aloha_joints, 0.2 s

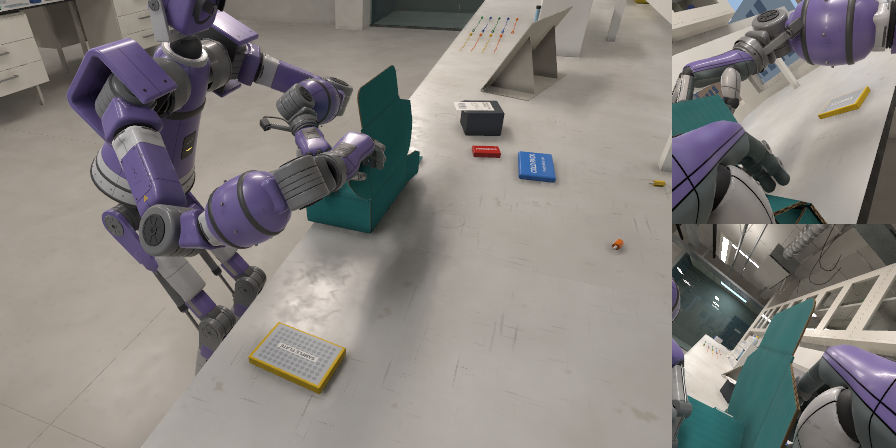R joints 72 34 -13 84 110 -76 -53, 564 -135 1071, 16 67 -72, 18 70 69, 13, tips 15 33 125, 21 61 126, 4 61 125, -12 61 122. L joints 89 30 -73 130 28 -63 50, 441 -91 981, 27 -29 -92, -62 68 -40, 68, tips 16 -4 124, 21 -85 125, 4 -88 125, -12 -95 121. Torso joints 411. Base. Camera 807 -912 1479, -31 78 -55, 94 35 -2
[1.561, 0.532, -1.278, 2.262, 0.493, -1.104, 0.867, 0.71, 0.016, -0.004, 0.124, 0.021, -0.085, 0.125, 0.004, -0.088, 0.125, -0.012, -0.095, 0.121, 1.255, 0.595, -0.223, 1.474, 1.916, -1.330, -0.928, 0.13, 0.015, 0.033, 0.125, 0.021, 0.061, 0.126, 0.004, 0.061, 0.125, -0.012, 0.061, 0.122, 0.411, 0.000, 0.000, 0.000]

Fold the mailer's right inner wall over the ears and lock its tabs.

[1.561, 0.533, -1.277, 2.262, 0.497, -1.105, 0.867, 0.69, 0.015, -0.006, 0.124, 0.021, -0.086, 0.125, 0.004, -0.088, 0.125, -0.012, -0.093, 0.121, 1.281, 0.582, -0.232, 1.432, 1.911, -1.341, -0.946, 0.13, 0.015, 0.033, 0.124, 0.022, 0.059, 0.125, 0.004, 0.061, 0.125, -0.012, 0.061, 0.122, 0.411, 0.000, 0.000, 0.000]
